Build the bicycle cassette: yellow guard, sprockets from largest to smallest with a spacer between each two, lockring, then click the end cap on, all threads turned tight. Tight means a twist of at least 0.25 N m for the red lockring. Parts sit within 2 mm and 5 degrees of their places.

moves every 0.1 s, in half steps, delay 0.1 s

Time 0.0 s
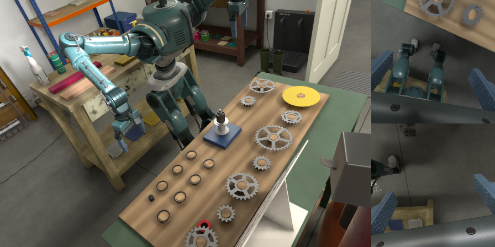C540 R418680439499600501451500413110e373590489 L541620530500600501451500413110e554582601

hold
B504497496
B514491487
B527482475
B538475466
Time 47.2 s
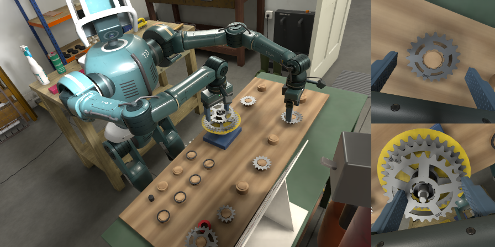C540 R505664443493599510416500446078e450612390 L581683457500600500445500416098e535617515

R497502505500498500500
R497502505495500497500
R498502503491500492500
R499504502487500490500
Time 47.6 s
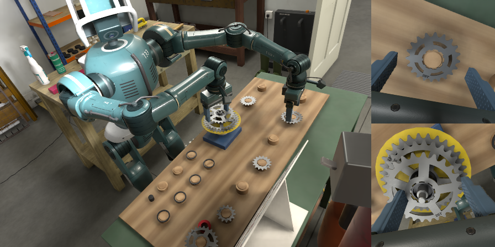C540 R505665444496600506416500446078e450611390 L581683457500600500445500416098e535617515

R499504502488500493500
R499502502493500496500
hold
hold
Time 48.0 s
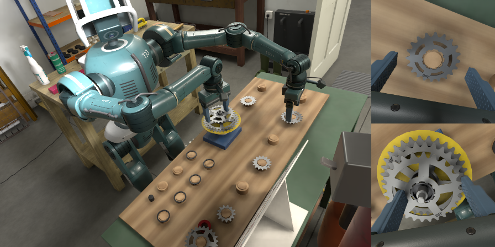C540 R505665444500600500416500446078e451610391 L581683457500600500445500416098e535617515

R500510500
R500520500
R500526500
R500524500500500500510
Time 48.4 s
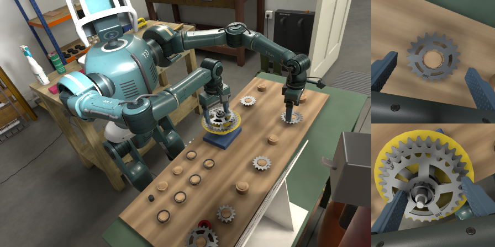C540 R505669444500600501416500446078e451612391 L581683457500600500445500416098e535617515

R500514500498500499508
R500506500
hold
R500498500
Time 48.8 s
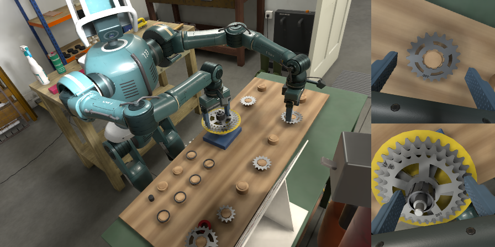C540 R505671444500600500416500445086e451613391 L581683457500600500445500416098e535617515

R500484500
R500468500
R500448500
R499434497
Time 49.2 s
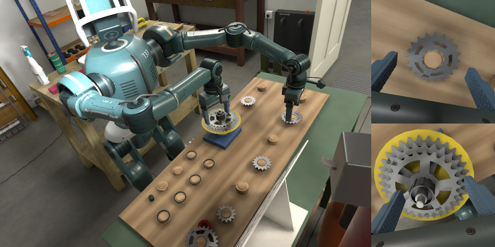C540 R505664444501600500416500446086e451609391 L581683457500600500445500416098e535617515

R487444490499498502500
R474466482500496500500
R452488464500494500500
R433506449500492500470
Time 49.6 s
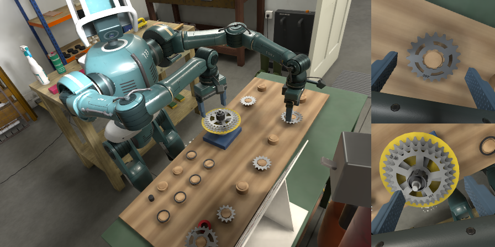C540 R499656439500600500418500443086e446605386 L581683457500600500445500416098e535617515

R422528443500490500500
R422546443500488500500
R431566448499488502500
R443580456499490502500
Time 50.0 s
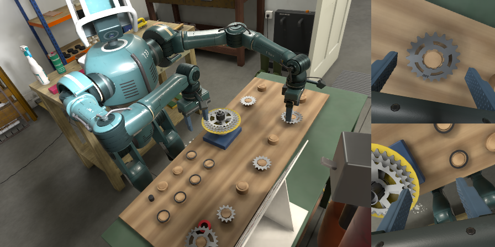C540 R483665427501600500423501437056e432611371 L581683457500600500445500416098e535617515

R455590466501490503500
R466588475500492500500
R479568485500496500500
R488544493
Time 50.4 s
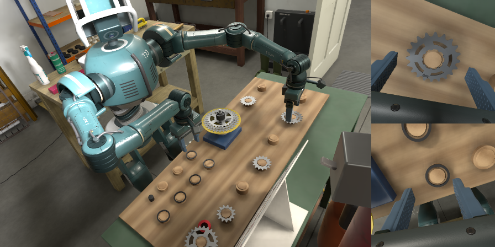C540 R475683422500600500426500432056e425620366 L581683457500600500445500416098e535617515

R495522497
hold
hold
R502498501500498500500
hold
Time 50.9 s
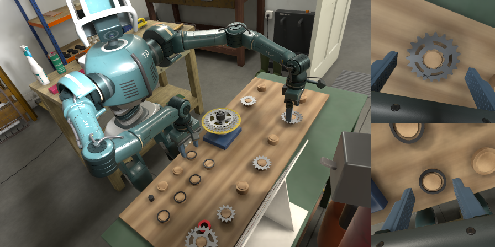C540 R474686421500600500426500432056e424622366 L581683457500600500445500416098e535617515

hold
R501512498e502498501
R501526498
R501530498
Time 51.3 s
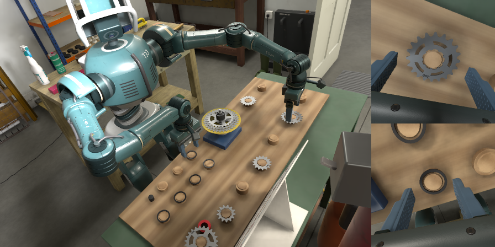C540 R474688421500600500427500432056e424622366 L581683457500600500445500416098e535617515

R501524498
R500514500
R500506500
hold
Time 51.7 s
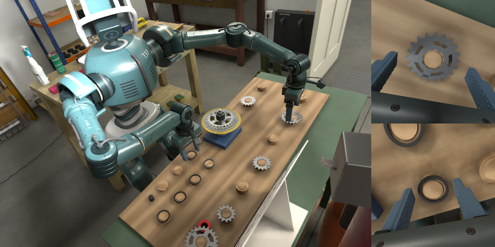C540 R474692421500600500427500432056e424624366 L581683457500600500445500416098e535617515

hold
R500500500500500500482
hold
hold
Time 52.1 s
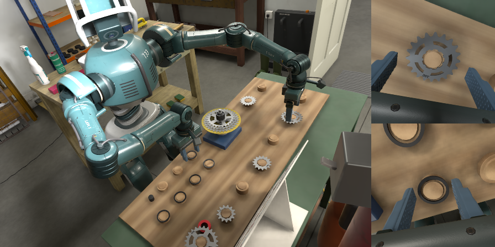C540 R474692421500600500427500432044e424624366 L581683457500600500445500416098e535617515

hold
R500496500
R502484501500500500493
R505468503500500500504
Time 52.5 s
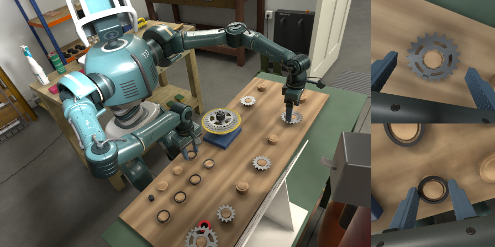C540 R475691421500600500427500432043e424623366 L581683457500600500445500416098e535617515

R514442511
R525420520
R535408526
R543408533
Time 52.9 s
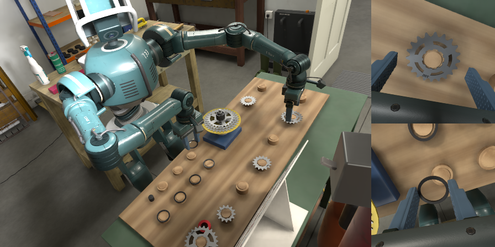C540 R480675425500600500427500432043e429616369 L581683457500600500445500416098e535617515

R552414541
R562426548
R573444554
R579462558
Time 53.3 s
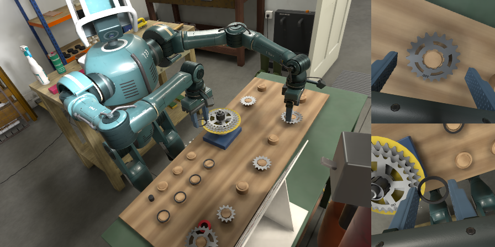C540 R493659435500600500427500432043e442607380 L581683457500600500445500416098e535617515

R576480556
R565496547
R543516529
R522530514
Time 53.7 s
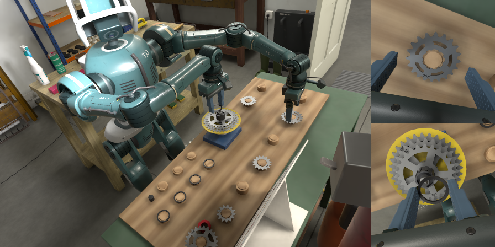C540 R507657445500600500427500432043e452607394 L581683457500600500445500416098e535617515

R510534504
R503530502
R500518500
hold
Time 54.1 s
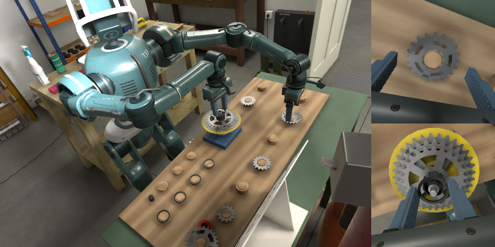C540 R508663446500600500427500432043e453610394 L581683457500600500445500416098e535617515

hold
hold
R500506500
R501514498
R501520498
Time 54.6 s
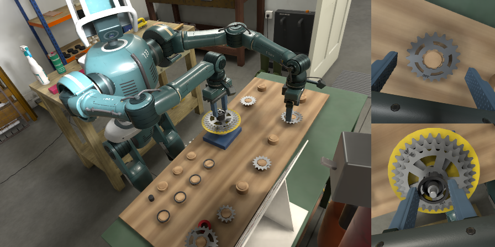C540 R508664446500600500427500432043e453610394 L581683457500600500445500416098e535617515

R500522500
R500524500
R500522500500500500510
R500512500500500500508
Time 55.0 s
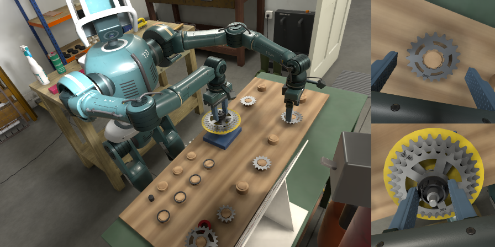C540 R508669446500600500427500432043e453613394 L581683457500600500445500416098e535617515

hold
hold
R500498500
R500486500
R500468500500500500540
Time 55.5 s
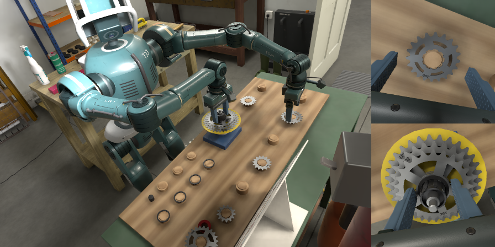C540 R508670446500600500427500432051e453612394 L581683457500600500445500416098e535617515

R500448500500500500540
R498438496500500500540
R494450482500500500540
R491472464499500502536
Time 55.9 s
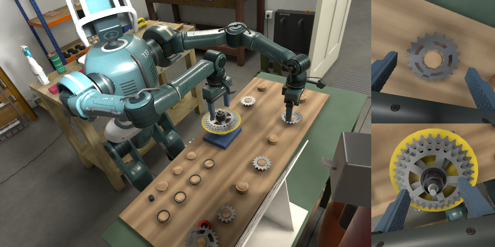C540 R508658445500600500427500432079e452607393 L581683457500600500445500416098e535617515

R485494437
R480510415500498500500
R476520398
R475522395
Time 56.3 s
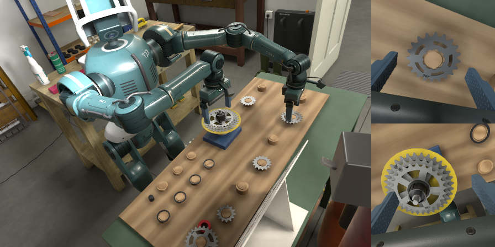C540 R504658430500600500427500431110e443608382 L581683457500600500445500416098e535617515

R473524394500498500500
R473524394
R475526395
R475526395
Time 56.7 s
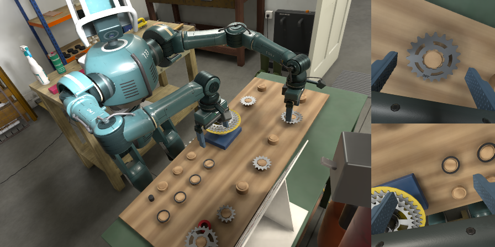C540 R498663407500600501428500430110e431612370 L581683457500600500445500416098e535617515

R475526395497498501500e444506466
R473526394
R473524394500498500500
R474524393500498500500
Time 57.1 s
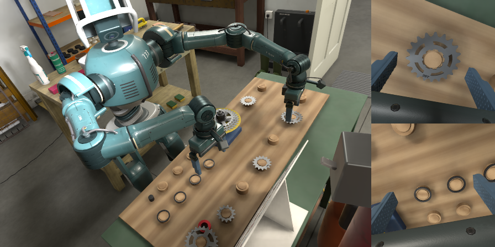C540 R493669384500600500429500430110e419614363 L581683457500600500445500416098e535618515

R476526394
R475524395498498499500
R475524395
R473526394500498500500
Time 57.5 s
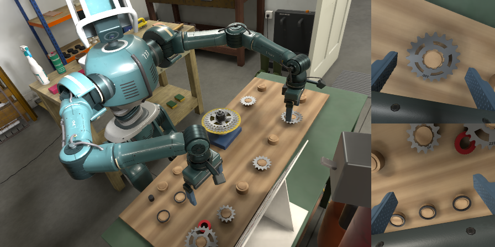C540 R487674361500600500430500428110e411617360 L581683457500600500445500416098e535618515

R474526397
R475528403
R480528422
R487528445497498501500
